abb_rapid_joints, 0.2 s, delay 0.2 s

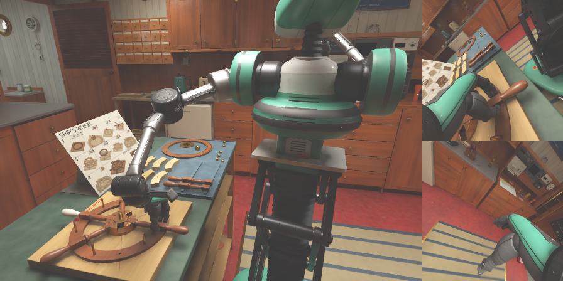R joints 91 0 -47 62 36 -101 41, 595 14 471, 0 0 -100, 100 0 0, 96, tips 15 -12 123, 21 106 124, 4 106 125, -13 107 122, -28 104 102. L joints 110 132 95 66 89 105 -8, -371 349 63, 3 1 -100, -98 -21 -3, 26, tips 15 -26 125, 24 -67 126, 6 -67 125, -10 -40 66, -21 -40 59. Torso joints 376. Base. Camera -876 -69 558, 85 40 -34, 42 -91 -2
T_ROB_R: MoveAbsJ [90.9,0.2,-46.6,61.6,36.3,-101.2,40.6], vmax, fine, tool0;
T_ROB_R: g_MoveTo 96.0;
T_ROB_R: Set_thumb [14.9,-12.0,123.1];
T_ROB_R: Set_index [21.1,105.6,124.2];
T_ROB_R: Set_middle [3.9,106.3,125.3];
T_ROB_R: Set_ring [-12.6,106.7,121.6];
T_ROB_R: Set_little [-28.2,104.4,102.2];
T_ROB_L: MoveAbsJ [110.4,132.5,95.5,66.4,89.2,105.5,-7.9], vmax, fine, tool0;
T_ROB_L: g_MoveTo 26.0;
T_ROB_L: Set_thumb [14.8,-26.1,124.8];
T_ROB_L: Set_index [23.6,-67.2,125.6];
T_ROB_L: Set_middle [5.8,-67.0,125.2];
T_ROB_L: Set_ring [-9.8,-40.0,66.0];
T_ROB_L: Set_little [-21.1,-39.6,59.4];
Set_torso [375.6];
Set_base [0.0,0.0,0.0];

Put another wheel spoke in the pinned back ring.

T_ROB_R: MoveAbsJ [91.0,0.0,-46.7,61.3,36.3,-101.0,40.6], vmax, fine, tool0;
T_ROB_L: MoveAbsJ [106.0,119.6,94.2,84.9,87.3,110.1,-13.8], vmax, fine, tool0;
T_ROB_L: g_MoveTo 26.2;
T_ROB_L: Set_thumb [14.1,-25.7,124.8];
T_ROB_L: Set_index [23.6,-67.6,125.6];
T_ROB_L: Set_middle [5.8,-67.1,125.1];
T_ROB_L: Set_ring [-9.8,-40.3,66.1];
T_ROB_L: Set_little [-20.9,-39.6,59.6];
Set_base [-0.1,0.0,0.0];
